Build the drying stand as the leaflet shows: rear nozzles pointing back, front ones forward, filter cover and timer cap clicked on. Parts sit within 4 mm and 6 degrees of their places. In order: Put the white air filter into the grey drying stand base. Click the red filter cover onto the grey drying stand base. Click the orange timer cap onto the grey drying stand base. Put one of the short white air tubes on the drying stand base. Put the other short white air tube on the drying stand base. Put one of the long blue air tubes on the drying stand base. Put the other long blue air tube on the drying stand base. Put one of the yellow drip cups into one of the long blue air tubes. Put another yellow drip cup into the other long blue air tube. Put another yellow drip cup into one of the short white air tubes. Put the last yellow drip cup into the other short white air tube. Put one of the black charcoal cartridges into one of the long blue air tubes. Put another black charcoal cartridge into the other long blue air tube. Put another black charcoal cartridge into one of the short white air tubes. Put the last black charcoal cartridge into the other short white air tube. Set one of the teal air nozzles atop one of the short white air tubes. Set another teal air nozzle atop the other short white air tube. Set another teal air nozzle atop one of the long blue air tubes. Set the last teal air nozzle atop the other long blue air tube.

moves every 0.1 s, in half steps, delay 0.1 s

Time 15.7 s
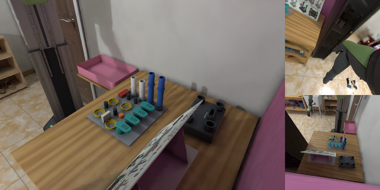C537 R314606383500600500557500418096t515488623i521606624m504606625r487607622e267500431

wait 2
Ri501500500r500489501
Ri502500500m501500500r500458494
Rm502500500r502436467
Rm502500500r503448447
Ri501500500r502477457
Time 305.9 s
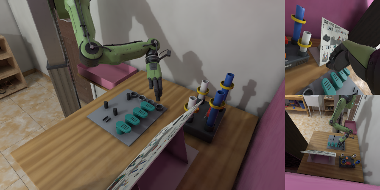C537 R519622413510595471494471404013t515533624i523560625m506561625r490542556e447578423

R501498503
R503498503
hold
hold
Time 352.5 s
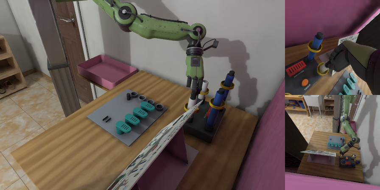C537 R556607399503600497485497401013t515532624i523560625m506560625r490543555e486548444

R500512500500496500500
hold
R500502500
hold
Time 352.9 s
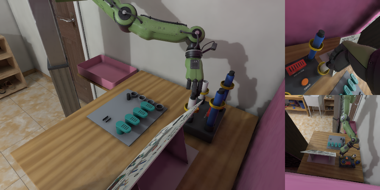C537 R556609399503600497488497401013t515532624i523560625m506560625r490543555e486549444

hold
R499502502
R499504502500498500500
R500506500500496500500
R500506500500496500500
R500510500500496500500
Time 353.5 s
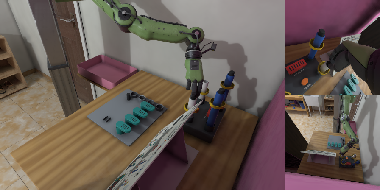C537 R556610399503600497489497401013t515532624i523560625m506560625r490543555e486549445

R499510502
R499508502
R496504503
Rt501518494i499490497
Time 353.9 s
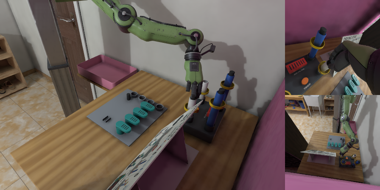C537 R556612399503600497491497400013t515532624i523560625m506560625r490543555e485550445

R499502502
R499502502
R499502502
hold
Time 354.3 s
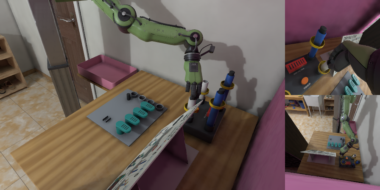C537 R555612399503600497491497400012t515532624i524559625m506560625r490543555e485550445

hold
R500500500t501514496i498493498m500493498
Rt500505499i499498499m500498499
R500500500t500499500i500501500m500501500
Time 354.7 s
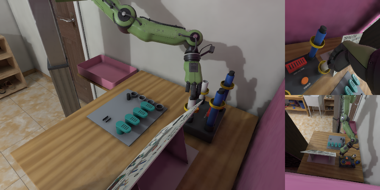C537 R555612399503600497491497400013t515532624i524560626m506560626r490543555e485550445

Rt500498500i500502500m500502500
Rt500497500i500503500m500503500
Rt500496500i500504500m500504500
Rt500492500i500509500m500509500r500498504
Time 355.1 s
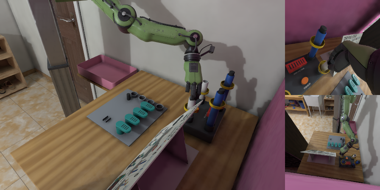C537 R555612399503600497491497400019t515529624i524562626m506563626r490543555e485550445

Rt500495500r500499505
Rr500499505
Rr500499506
R499498502r500499505
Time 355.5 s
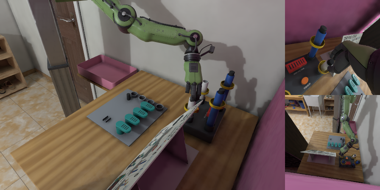C537 R555613399503600497491497400033t515523624i524571626m506571626r490542560e485550445

R500484500500504500500r500499504
R499470502500510500500
R496452503500516500500r500500501
R491446509498518503500r500500501
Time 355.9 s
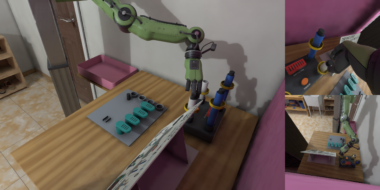C537 R555609399503600497486497401033t515523624i524571626m506571626r490540565e486549445

R476458519498518508500
R458480534497516514500
R445502545493514517500
R437516552489508515500
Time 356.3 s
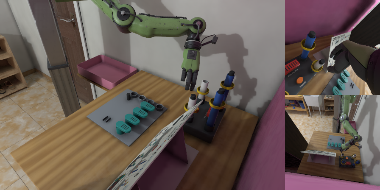C537 R551602403497600495475494403033t515523624i524571626m506571626r490540566e485549443

R432534556487502511500
R428544554487496507500
R430554555488490500500
R431558553491484495500
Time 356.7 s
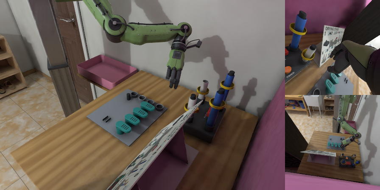C537 R535609414490598485475483405033t515523624i524571626m506571626r490540566e474559441

R432564556498480492500
R434566557503480490500
R433566559508480491500
R430564559511482492500
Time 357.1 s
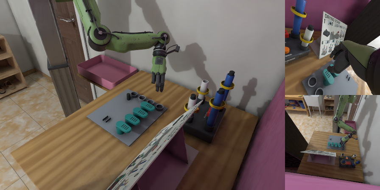C537 R521621425499599483487483402033t515523624i524571626m506571626r490540566e457567438

R427560560515486494500
R425556561516488495500
R421552559517492498500
R418548557518494501500
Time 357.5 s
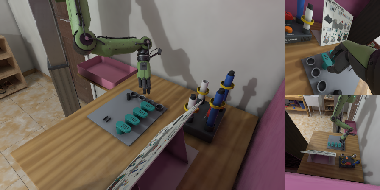C537 R506633437504600493497494400033t515523624i524571626m506571626r490540566e440572436

R415544553517498503500
R415540549517500503500
R427532540513502505500
R445524529509504505500
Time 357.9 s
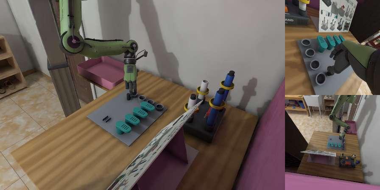C537 R488642448503600505498505400033t515523624i524571626m506571626r490540566e426574437

R470516517505504503500
R485510510
hold
hold
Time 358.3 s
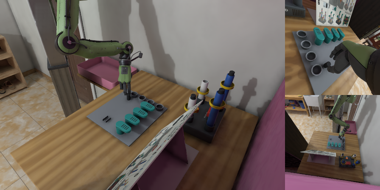C537 R482645451501600509496509400033t515523624i524571626m506571626r490540566e420574439

R500500500499500502500
hold
hold
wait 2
R499508502500506500500
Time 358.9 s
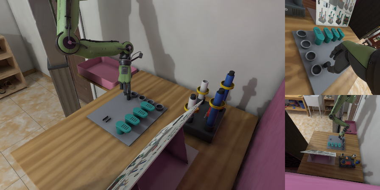C537 R482645451500600508496508400033t515523624i524571626m506571626r490540566e420575439

R501518503501512498500
R501526503500516500500
R500528500500516500500
R500524500500514500500
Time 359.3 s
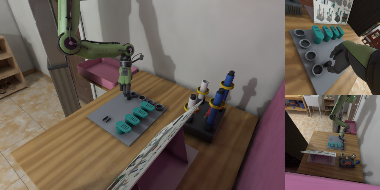C537 R483647451501600509490509401033t515523624i524571626m506571626r490540566e421576442

R500518500500510500500
R500510500
hold
hold
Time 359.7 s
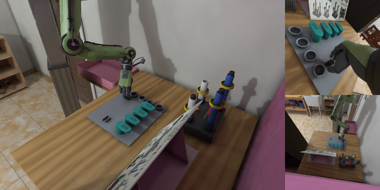C537 R482652451502600508481509402033t515523624i524571626m506571626r490540566e422578444

Rt500504500i500495500m500495500
Rt500505500i500494500m500494500
Rt500505500i500494500m500494500
Rt500505500i500494500m500494500
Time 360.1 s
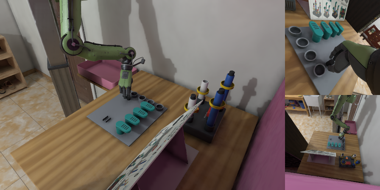C537 R483652451502600509482509402025t515527624i524566626m506566626r490540566e422578444

Rt500504500i500494500m500494500
Rt500504500i500494500m500494500
Rt501500500i500493499m500494499
Rt500504499i499497499m500497499
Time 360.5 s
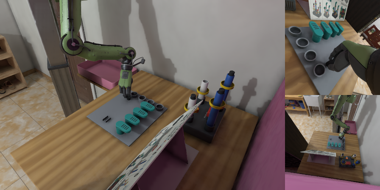C537 R483652451502600508482509402016t515530625i524560626m506561626r490540566e422578444

Rt501512496i499495498m500495497r500500498
Rt502521493i498494497m500494496r500500497
R499498502t502521493i498492497m500492496
R499490502500496500500i498491497m500491496r500500497
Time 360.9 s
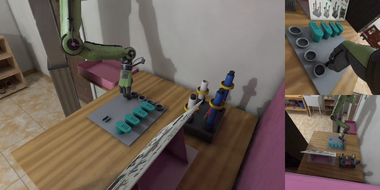C537 R483652451502600508482509402013t515532624i524560625m506560625r490540564e422578444

R500480500500490500500t501518495i498490497r500500497
R501474498500486500500
R500472500500484500500r500500497
R499476502500486500500
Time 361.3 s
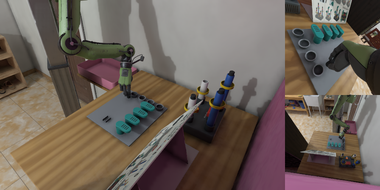C537 R483648451501600509489509401013t515532624i524560626m506560626r490540561e421577442

R500482500500490500500
R500492500500494500500r500501498
hold
hold
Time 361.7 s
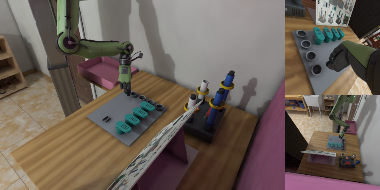C537 R483645451501600509495509400013t515532624i524560626m506560626r490541558e420575439

Rt501518494r500501498
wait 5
R507494499500498500500
R520486497499496497500
R546472491496494495500
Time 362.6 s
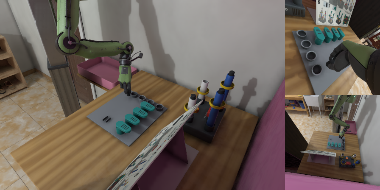C537 R483645451501600509496509400013t515532624i524560626m506560626r490542556e420575439

R568462485492494493500
R583452482491494492500
R589448481491496492500
R590444479490496494500
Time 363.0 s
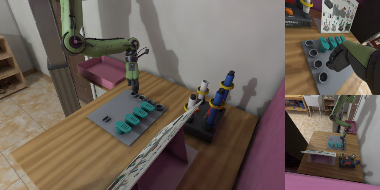C537 R495637449505600504500504400013t515532624i524560626m506560626r490542556e429574438

R589440476488496498500
R586438477488496500500
R586438477491496504500
R588436478492494509500
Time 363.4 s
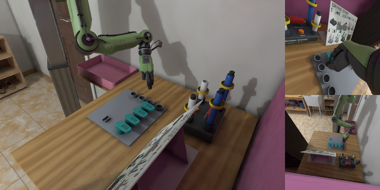C537 R514626444507600497503497400013t515532624i524560626m506560626r490542556e443573438

R587436480495494513500
R583440482498492515500
R582448484503490515500
R583454487506486515500
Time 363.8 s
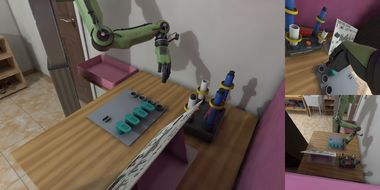C537 R531613440498600493508493401013t515532624i524560626m506560626r490542556e460569443

R585458488509484512500
R589462488509482508500
R593464486512480502500
R594466484511480497500
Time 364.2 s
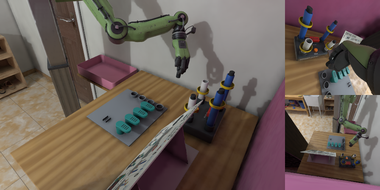C537 R549604438489599498519501402013t515532624i524560626m506560626r490542556e476563449

R593470481511482492500
R588482478510482487500
R577494477508482486500
R556510481505484487500
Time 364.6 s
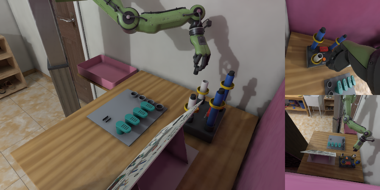C537 R568598434492600506532508405013t515532624i524560626m506560626r490542556e489553455

R539522488503488490500
R520530493501490494500
R511526497500492496500
R503518499
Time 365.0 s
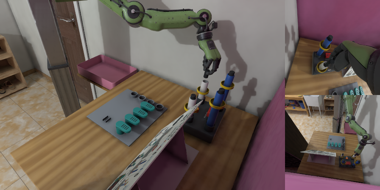C537 R577602431497600508541509409013t515532624i524560626m506560626r490542556e494548457

hold
hold
hold
R497504501
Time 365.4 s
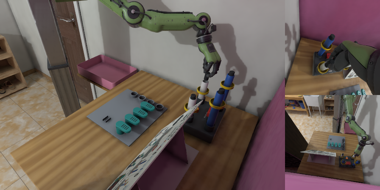C537 R578604431498600508543508410013t515532624i524560626m506560626r490542556e493549458

R497508501498500499500
R497510501498498499500
R500508500
R500510500500498500500
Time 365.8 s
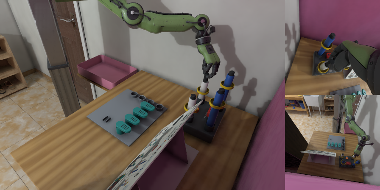C537 R577606431499600507543507410013t515532624i524560626m506560626r490542556e493550457

R502512501500498500500
R500514500500496500500
R500512500
hold
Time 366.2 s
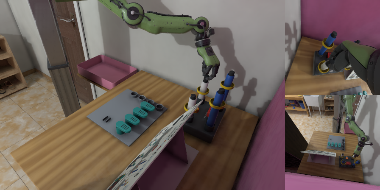C537 R578608431499600507545507411013t515532624i524560626m506560626r490542556e493550458

hold
hold
R500502500
R500504500500498500500
R500506500
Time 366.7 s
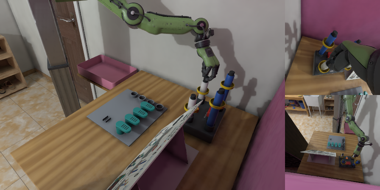C537 R577609431499600508545507411013t515532624i524560626m506560626r490542556e493550458

R499506502500496500500
R499508502
R499510502
R499508502
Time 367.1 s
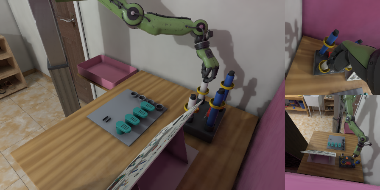C537 R577611431498600507547507412013t515532624i524560626m506560626r490542556e493551458

R499504502
R497502501
R497502501
R497504501
